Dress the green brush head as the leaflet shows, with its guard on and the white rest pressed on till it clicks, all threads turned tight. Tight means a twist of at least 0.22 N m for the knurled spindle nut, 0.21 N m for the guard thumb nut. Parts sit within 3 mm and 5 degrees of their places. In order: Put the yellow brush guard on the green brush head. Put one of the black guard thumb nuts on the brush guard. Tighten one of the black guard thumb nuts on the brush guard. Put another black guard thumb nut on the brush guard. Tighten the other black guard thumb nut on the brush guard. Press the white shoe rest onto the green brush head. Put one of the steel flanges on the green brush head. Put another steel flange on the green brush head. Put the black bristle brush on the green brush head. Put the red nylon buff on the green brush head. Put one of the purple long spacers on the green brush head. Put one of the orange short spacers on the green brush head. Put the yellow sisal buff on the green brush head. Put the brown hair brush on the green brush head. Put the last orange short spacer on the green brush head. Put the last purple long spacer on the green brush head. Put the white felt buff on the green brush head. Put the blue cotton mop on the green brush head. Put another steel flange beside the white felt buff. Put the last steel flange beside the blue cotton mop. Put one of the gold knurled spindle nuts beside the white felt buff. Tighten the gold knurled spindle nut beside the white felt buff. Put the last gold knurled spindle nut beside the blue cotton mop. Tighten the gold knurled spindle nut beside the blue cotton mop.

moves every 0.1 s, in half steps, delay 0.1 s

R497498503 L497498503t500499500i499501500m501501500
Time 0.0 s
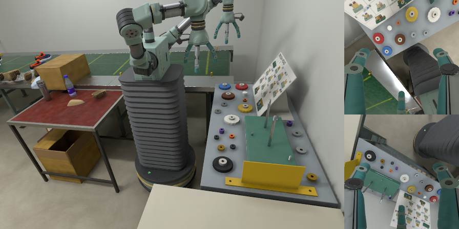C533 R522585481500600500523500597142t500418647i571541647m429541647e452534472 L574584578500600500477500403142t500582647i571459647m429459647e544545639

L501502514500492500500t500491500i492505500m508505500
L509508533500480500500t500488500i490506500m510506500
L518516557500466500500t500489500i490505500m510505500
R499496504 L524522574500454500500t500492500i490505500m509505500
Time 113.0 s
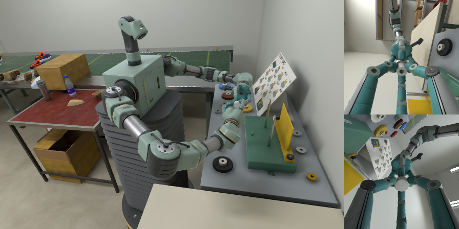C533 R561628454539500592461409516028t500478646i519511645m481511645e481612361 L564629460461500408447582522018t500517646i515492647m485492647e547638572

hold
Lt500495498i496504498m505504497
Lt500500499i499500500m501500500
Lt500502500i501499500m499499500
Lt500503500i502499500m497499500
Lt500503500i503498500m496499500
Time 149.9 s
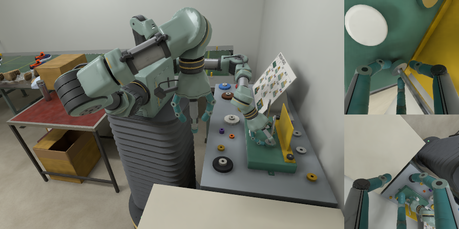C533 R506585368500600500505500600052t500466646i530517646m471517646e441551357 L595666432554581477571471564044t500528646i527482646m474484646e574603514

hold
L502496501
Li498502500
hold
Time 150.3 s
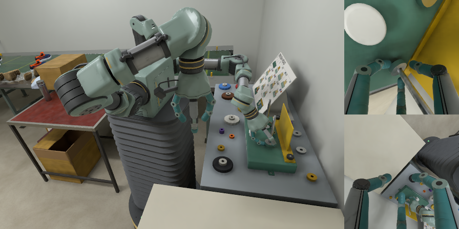C533 R506585368500600500505500600052t500466646i530517646m471517646e441551357 L595666432554581477571471564045t500528646i528482646m474484646e574603514

Li497502500
hold
L493494505i496502499
L484488510e501478498
L470476514i496503499e500464500
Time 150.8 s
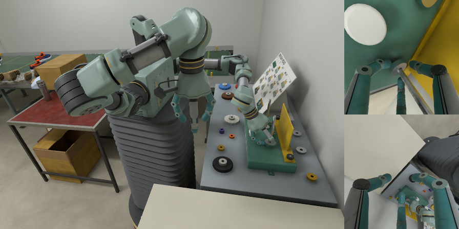C533 R506585368500600500505500600052t500466646i530517646m471517646e441551357 L595666432554581477571471564044t500528646i527482646m474484646e574603514

L459462518e500456503
L440464513504502508500t500506500i502500500m497499500e496460492
L420474496510502519500i505498501m496499501e492470472
L401492478516504531500t500505501
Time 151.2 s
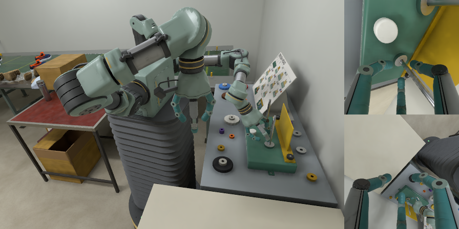C533 R506585368500600500505500600052t500466646i530517646m471517646e441551357 L587660434552582477572472563046t500531646i525484646m473483646e574596514

L392504465518506538500
L390514461520506542500i502500500
L389518458520506542500
L391520459519506539500
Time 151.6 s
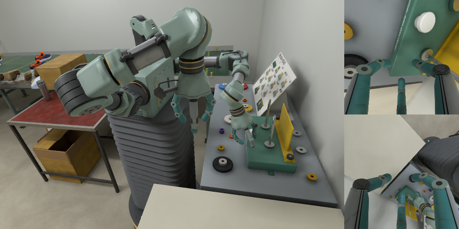C533 R506585368500600500505500600052t500466646i530517646m471517646e441551357 L568662428531594486579482559052t500534647i529483646m470483647e571595504

L391526459518506538500
L398528463516506534500
L413528467513504529500
L434522476509504520500
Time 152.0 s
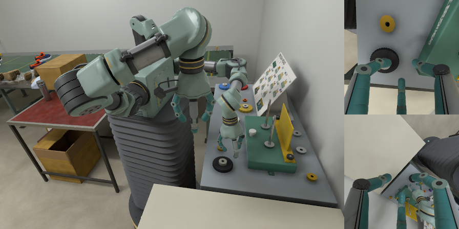C533 R506585368500600500505500600052t500466646i530517646m471517646e441551357 L548667420509600496584494554052t500534647i530483646m470483647e566600491

L455516486507502514500
L472508493504502508500
L483504496
L490502500500500503500
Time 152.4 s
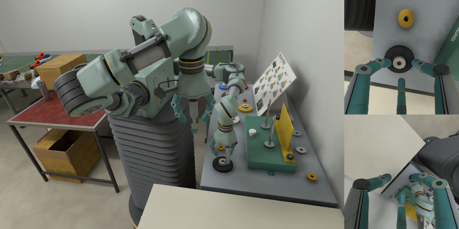C533 R506585368500600500505500600052t500466646i530517646m471517646e441551357 L540670417501600500585499553052t500534647i530483646m470483647e562603484

hold
hold
hold
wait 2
L497510503
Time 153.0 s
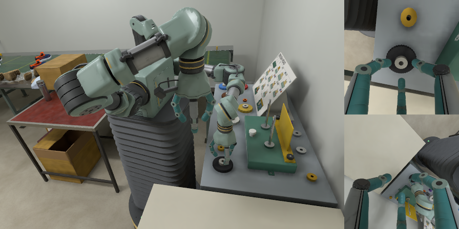C533 R506585368500600500505500600052t500466646i530517646m471517646e441551357 L540671417500600500585500553052t500534647i530483646m470483647e562604484

L496524505
L496534505
L499532504t500495500i497502500m504502500
L499524504t500487500i490506500m511506500
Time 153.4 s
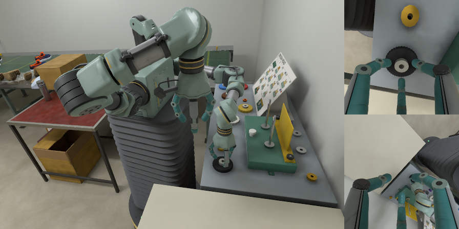C533 R506585368500600500505500600052t500466646i530517646m471517646e441551357 L539675417500600500585500553052t500534647i530483646m470483647e562607484

L500514503m511506500
L499506502t500494499i494503500m505503499
Li496502500m503502500
Lt500497499i497502499m504503499
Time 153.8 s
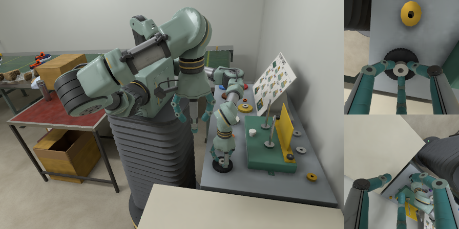C533 R506585368500600500505500600052t500466646i530517646m471517646e441551357 L539678417500600500585500553031t500523647i522488647m480488647e561609484

Lt500493498i493504497m508505497
Lt500490497i489506495m511506495
Lt500492497i491505496m509505496
Lt500494498i493504497m507503497
Lt500495498
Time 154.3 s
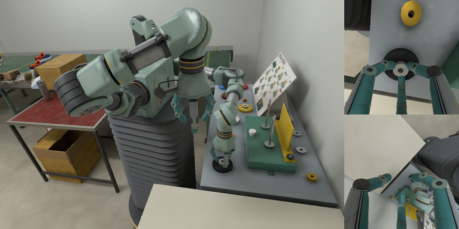C533 R506585368500600500505500600052t500466646i530517646m471517646e441551357 L539678417500600500585500553028t500521646i521488646m481489646e561609483

hold
L497498503
L497500503
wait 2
L501474506t500493497i492505496m509504496
L507448511t500492497i490506496m510505496
L528420523t500493497i491505496m509504496
L548406539500498500500t500495498i493504497m507504497
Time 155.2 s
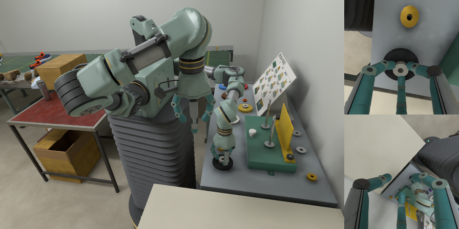C533 R506585368500600500505500600052t500466646i530517646m471517646e441551357 L540673418500600500585500553028t500521646i521488646m481489646e562607484

L566402555500496500500t500494498i492505497m508504497
L574402561500496500500t500493497i491506496m509505496
L580406563500496500500t500492497i489506495m510505495
L581408565500496500500
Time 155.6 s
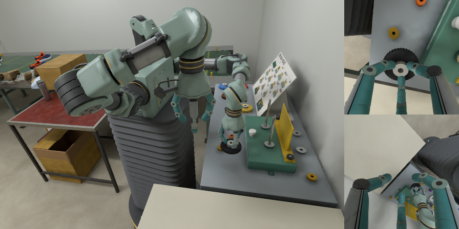C533 R506585368500600500505500600052t500466646i530517646m471517646e441551357 L552657427500600500584500555028t500521646i521488646m481489646e567595494

L582410567500496500500
L582410567500496500500m510505496
L583410569500496500500
L582410567500496500500
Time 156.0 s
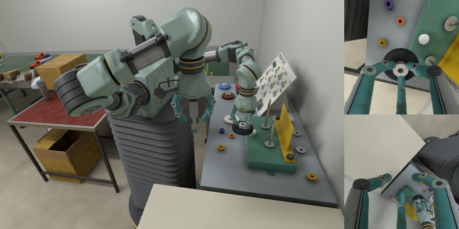C533 R506585368500600500505500600052t500466646i530517646m471517646e441551357 L566641438500600500582500557028t500521646i520488646m481489646e571584507

L583412566500496500500
L583412566
L586418568500496500500
L588428573
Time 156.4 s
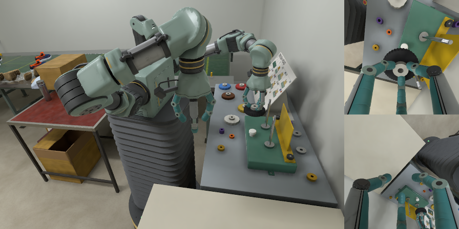C533 R506585368500600500505500600052t500466646i530517646m471517646e441551357 L581626450500600499581501558028t500521646i520488646m481489646e571574519

L588454573501496498500
L582482567
L565502553
L543508536
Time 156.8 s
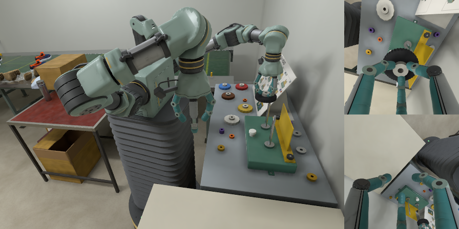C533 R506585368500600500505500600052t500466646i530517646m471517646e441551357 L597619462500600500580500560028t500521646i520488646m481489646e570568527

L523508522
L513506513
hold
hold
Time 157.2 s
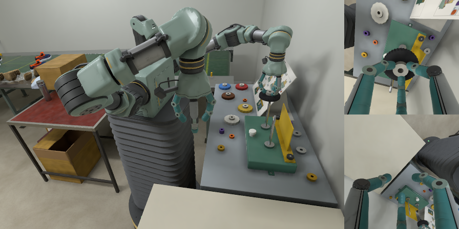C533 R506585368500600500505500600052t500466646i530517646m471517646e441551357 L602621465500600500580500560028t500521646i520488646m481489646e571569529

L497498503
Li490507495
hold
hold
hold
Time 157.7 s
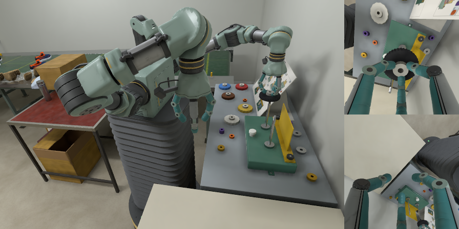C533 R506585368500600500505500600052t500466646i530517646m471517646e441551357 L602621465500600500580500560028t500521646i521488646m481489646e571569529

L505496504
L510496503
hold
L503496503
hold
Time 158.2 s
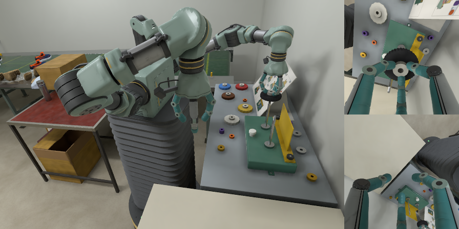C533 R506585368500600500505500600052t500466646i530517646m471517646e441551357 L603621465500600500580500560028t500521646i521488646m481489646e571569528

hold
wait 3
L500506503499498502500
L500514503
L499524504
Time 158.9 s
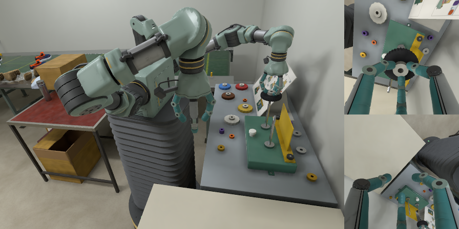C533 R506585368500600500505500600052t500466646i530517646m471517646e441551357 L603621465500600500580500560028t500521646i521488646m481489646e571569528

L499530504
L499536504
L497546503
L497574503i489507495m510504496
